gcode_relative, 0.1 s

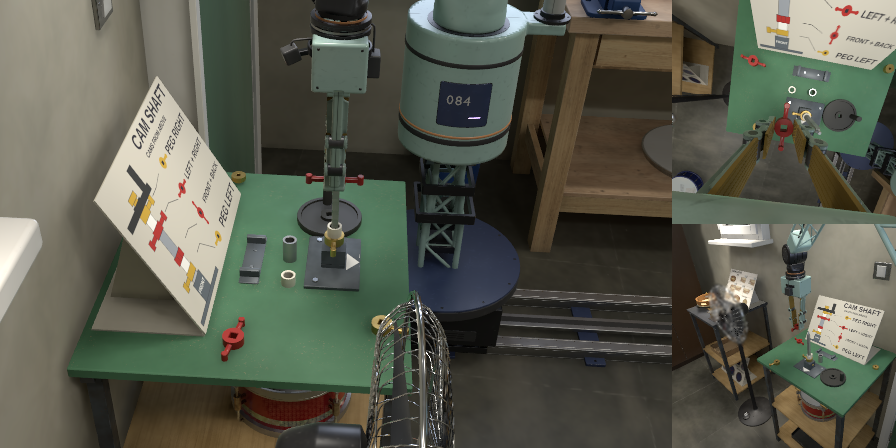R 807 -298 254, 3 -1 -100, -100 -3 -3, 35. Camera 1955 -280 979, -81 -1 -59, -3 100 3

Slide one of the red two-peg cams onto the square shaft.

G91 G1 X-17.3 Y0.6 Z4.3 A0.0 B0.0 C0.0 S25.1
